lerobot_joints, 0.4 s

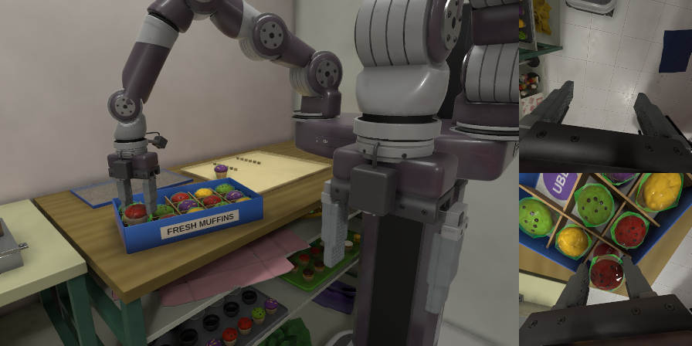R joints 25 60 -12 102 0 30 -55, 464 -376 89, 0 0 -100, -49 87 0, 51. L joints -2 32 12 101 0 36 2, 466 175 172, 0 0 -100, 0 100 0, 94. Torso joints 746. Base. Camera 747 283 358, -68 -67 -28, -70 72 -2
{"right_j1.pos": 25.0, "right_j2.pos": 60.0, "right_j3.pos": -12.4, "right_j4.pos": 102.4, "right_j5.pos": 0.3, "right_j6.pos": 30.1, "right_j7.pos": -54.7, "right_grip.pos": 55, "left_j1.pos": -1.9, "left_j2.pos": 31.7, "left_j3.pos": 11.8, "left_j4.pos": 100.6, "left_j5.pos": -0.1, "left_j6.pos": 35.8, "left_j7.pos": 2.0, "left_grip.pos": 100, "t1.pos": 746.3, "forward.pos": 0.0, "left.pos": 0.0, "turn_left.pos": 0.0}

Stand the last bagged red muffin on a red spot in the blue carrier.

{"right_j1.pos": 25.1, "right_j2.pos": 63.6, "right_j3.pos": -10.9, "right_j4.pos": 100.4, "right_j5.pos": 0.3, "right_j6.pos": 26.9, "right_j7.pos": -54.8, "right_grip.pos": 52, "left_j1.pos": -1.9, "left_j2.pos": 31.7, "left_j3.pos": 11.8, "left_j4.pos": 100.7, "left_j5.pos": -0.1, "left_j6.pos": 35.8, "left_j7.pos": 2.0, "left_grip.pos": 100, "t1.pos": 746.4, "forward.pos": 0.0, "left.pos": 0.0, "turn_left.pos": 0.0}
